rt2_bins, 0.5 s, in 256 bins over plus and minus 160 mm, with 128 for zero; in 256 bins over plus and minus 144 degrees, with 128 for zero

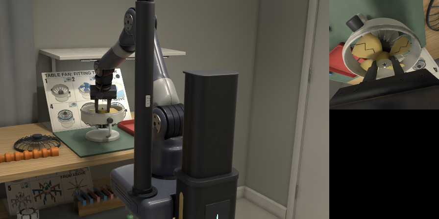R 616 33 980, 40 -10 -91, 24 97 0, 40. Base. Camera -1064 634 1416, 85 -46 -24, -47 -88 3

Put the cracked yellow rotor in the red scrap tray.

0 128 128 140 128 128 128 185 128 128 128
